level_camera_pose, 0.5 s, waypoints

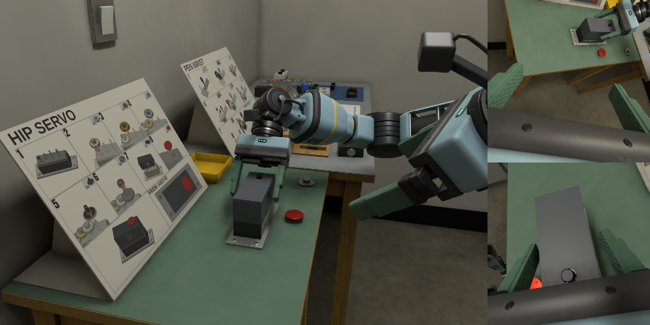R 22 375 743, -20 66 -72, -96 1 27, 78. L 156 181 398, -44 65 62, 63 -27 73, 110. Base. Camera 447, 0 38 92, 100 0 0
R506594436480566428404501527078 L539545350456565562563473573110 B500500500

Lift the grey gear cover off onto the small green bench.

R506594436480566428404501527028 L539545349
